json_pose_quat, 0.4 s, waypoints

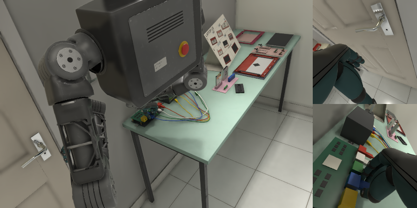R 354 -270 53, 6 -4 -100, -9 -100 4, 13, tips 9 34 123, 23 61 126, 7 63 125, -11 43 56. L 257 213 236, -1 -1 -100, -58 -82 1, 96, tips 15 12 123, 21 -106 124, 4 -106 125, -13 -107 122. Base. Camera -535 493 949, 60 -56 -58, -74 -66 -14
{"right": {"position": [0.354, -0.270, 0.053], "rotation": [0.020, 0.998, -0.042, 0.033], "gripper": 0.013, "thumb": [0.009, 0.034, 0.123], "index": [0.023, 0.061, 0.126], "middle": [0.007, 0.063, 0.125], "ring": [-0.011, 0.043, 0.056]}, "left": {"position": [0.257, 0.213, 0.236], "rotation": [0.004, 0.953, -0.303, -0.003], "gripper": 0.096, "thumb": [0.015, 0.012, 0.123], "index": [0.021, -0.106, 0.124], "middle": [0.004, -0.106, 0.125], "ring": [-0.013, -0.107, 0.122]}, "base": [0.000, 0.000, 0.000]}

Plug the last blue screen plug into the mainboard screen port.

{"right": {"position": [0.356, -0.269, 0.054], "rotation": [0.010, 0.999, -0.014, 0.038], "gripper": 0.001, "thumb": [0.020, 0.062, 0.111], "index": [0.021, 0.044, 0.119], "middle": [0.006, 0.048, 0.118]}, "left": {"position": [0.262, 0.215, 0.237], "rotation": [0.002, 0.953, -0.303, -0.002]}, "base": [0.000, 0.000, 0.001]}
